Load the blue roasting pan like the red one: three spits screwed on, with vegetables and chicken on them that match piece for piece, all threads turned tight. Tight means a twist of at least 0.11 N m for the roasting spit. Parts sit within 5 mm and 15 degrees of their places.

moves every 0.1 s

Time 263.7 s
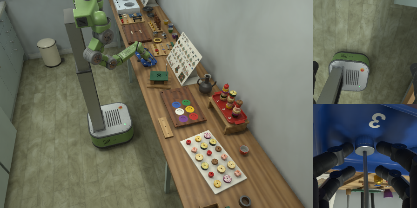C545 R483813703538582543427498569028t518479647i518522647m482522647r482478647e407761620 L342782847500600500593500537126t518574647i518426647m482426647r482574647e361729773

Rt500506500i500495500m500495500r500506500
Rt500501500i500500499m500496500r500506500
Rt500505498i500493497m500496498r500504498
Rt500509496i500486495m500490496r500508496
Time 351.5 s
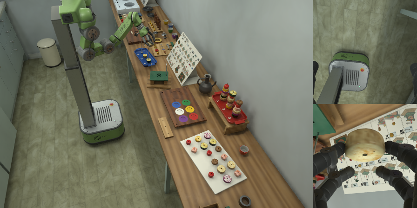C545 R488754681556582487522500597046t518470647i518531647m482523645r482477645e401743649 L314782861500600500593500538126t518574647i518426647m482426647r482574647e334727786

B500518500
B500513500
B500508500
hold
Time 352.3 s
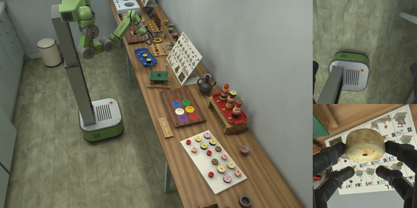C545 R487754687556582488521500598046t518470647i518531647m482523645r482477645e399743655 L313781866500600500593500538126t518574647i518426647m482426647r482574647e332727792

R480511544500481500500
R476514555500476500500
R474516560500473500500
R474517560501473500500
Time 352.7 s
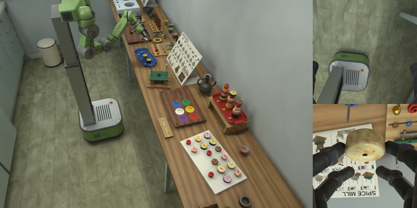C545 R477760712557582508486500599046t518470647i518531647m482523645r482477645e395746658 L312782866500600500593500538126t518574647i518426647m482426647r482574647e332727792

R474517559501476500500
R475515557501481501500
R480512545501488501500
R486509531
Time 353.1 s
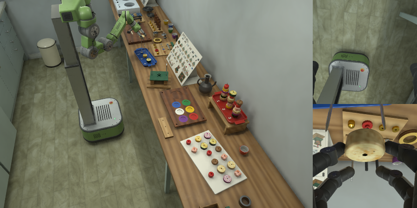C545 R467767737552582523460500591046t518470647i518531647m482523645r482477645e395748664 L313782866500600500593500538126t518574647i518426647m482426647r482574647e332727792

R492505515
hold
hold
hold
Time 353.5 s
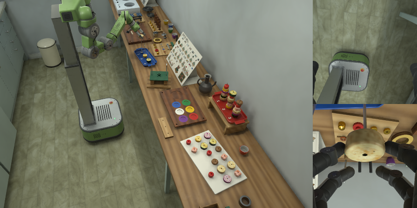C545 R465769741552582524459499591046t518470647i518531647m482523645r482477645e395748666 L313782866500600500593500538126t518574647i518426647m482426647r482574647e332727792

hold
hold
R499505499
R499511499
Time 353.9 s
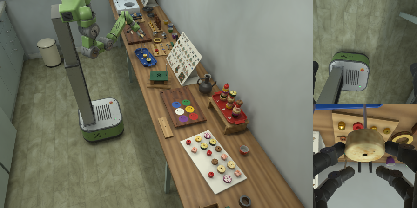C545 R465769741552582524459499591046t518470647i518531647m482523645r482477645e395748666 L313782866500600500593500538126t518574647i518426647m482426647r482574647e332727792

R499513499
R499514499
R499523498
R499535499
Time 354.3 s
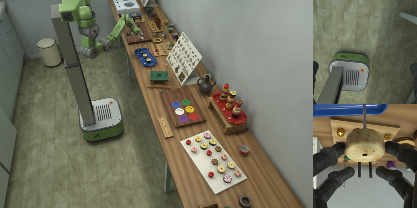C545 R465777741552582524459499591046t518470647i518531647m482523645r482477645e394752664 L313782866500600500593500538126t518574647i518426647m482426647r482574647e332727792

R500544499
R499548498500499499500
R499548498
R499545498
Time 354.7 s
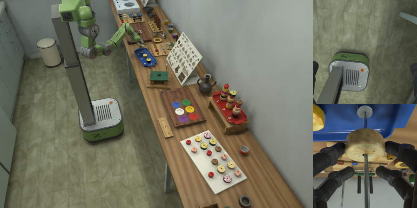C545 R465797741552582524458500591046t518470647i518531647m482523645r482477645e392759661 L313782866500600500593500538126t518574647i518426647m482426647r482574647e332727792

R499535498
R499523499t500504499i500493499
R499510499t500501500i500498500
Rt500499500i500501500m500501500r500499500
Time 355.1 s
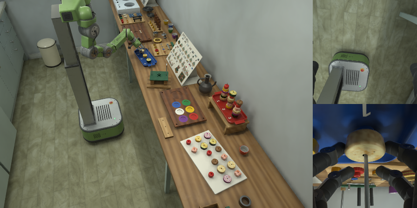C545 R465808741552582524458500591046t518469647i518531647m482523645r482477645e391762661 L313782866500600500593500538126t518574647i518426647m482426647r482574647e332727792

R499500498t500499500m500502500r500498500
Rt500498500i500502500m500503500r500497500
Rt500497500i500502500m500503500r500497500
Rt500494500i500505500m500508501r500492501
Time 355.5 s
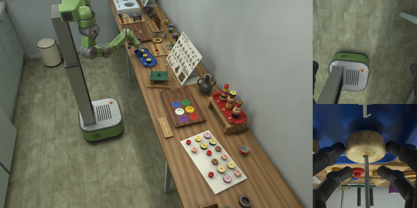C545 R465809741552582524458500591051t518467647i518534647m482525645r482475645e391762660 L313782866500600500593500538126t518574647i518426647m482426647r482574647e332727792

Rt500496500m500511501r500490501
Ri500502500r500491501
Rr500494500
Rm500503500r500497500
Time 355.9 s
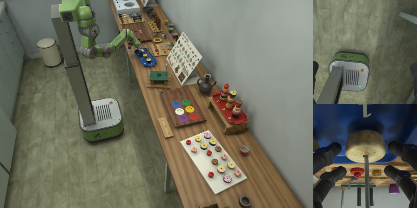C545 R465809741552582524458500591058t518463647i518537647m482535646r482465647e391762660 L313782866500600500593500538126t518574647i518426647m482426647r482574647e332727792

hold
hold
hold
R490495494
R479490488500501500500t500503500i500497500m500497500r500503500
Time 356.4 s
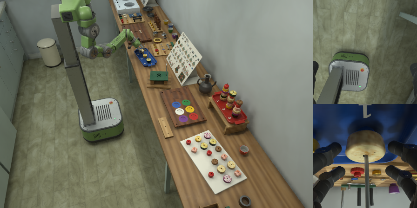C545 R465808741552582524458500591058t518463647i518537647m482537646r482464646e390762659 L313782866500600500593500538126t518574647i518426647m482426647r482574647e332727792

R473483477500502500500t500505500i500495500m500495500r500505500
R475476466500503500500t500505500i500495500
R489470456500506500500t500505500i500495500m500495500r500505500
R504467449500508500500i500495499m500496500r500504500
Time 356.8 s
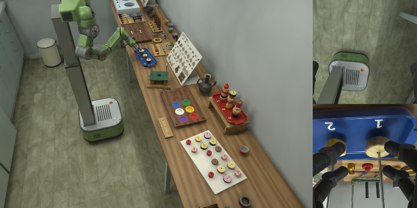C545 R455798727554582522463499593048t518469647i518532647m482532646r482468647e382761648 L312782866500600500593500538126t518574647i518426647m482426647r482574647e332727792

R513466447499509501500t500505499i500492498m500493499r500507499
R517466448499509501500t500501500i500499500m500499500r500501500
R521466451499510500500t500499500e497498493 Le500499501
R524465452499510500500e502500499
